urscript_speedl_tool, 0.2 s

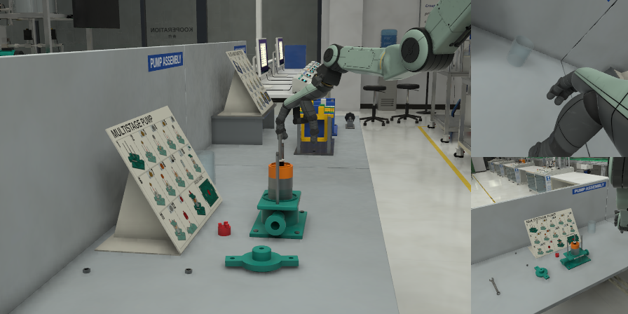R 183 295 1769, 0 100 0, -77 0 64, 92, tips 20 1 149, 31 112 150, 8 112 150, -13 48 80. Base. Camera 448, 0 20 98, 100 1 0

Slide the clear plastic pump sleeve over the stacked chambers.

speedl(in_tool([0.000, 0.000, 0.000, 0.00, 0.00, 0.00]), a=5)
rq_move(52)
set_thumb([0.000, 0.000, 0.000])
set_index([0.000, 0.000, 0.000])
set_middle([0.000, 0.000, 0.000])
set_ring([0.000, 0.000, 0.000])
set_base([0.057, 0.000, 0.00])
